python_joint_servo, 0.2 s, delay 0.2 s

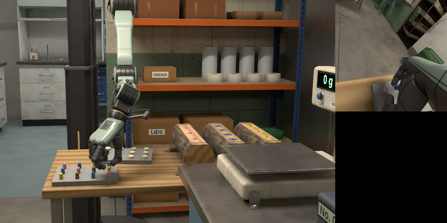R joints 83 33 59 -27 -67 50, 94 -700 846, 0 0 -100, -61 -79 0, 14, tips 23 33 128, 23 80 131, 8 52 90, -13 48 80. Torso joints 705. Base. Camera 294 -2102 1302, 0 98 -18, 100 0 1
arm.servo_j([1.448, 0.575, 1.035, -0.476, -1.163, 0.871])
arm.gripper.move(0.014)
arm.move_thumb(0.023, 0.033, 0.128)
arm.move_index(0.023, 0.080, 0.131)
arm.move_middle(0.008, 0.052, 0.090)
arm.move_ring(-0.013, 0.048, 0.080)
torso.move(0.705)
base.move(0.000, 0.000, 0.000)

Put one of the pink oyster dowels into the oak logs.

arm.servo_j([1.448, 0.608, 0.957, -0.486, -1.122, 0.894])
arm.move_thumb(0.022, 0.033, 0.129)
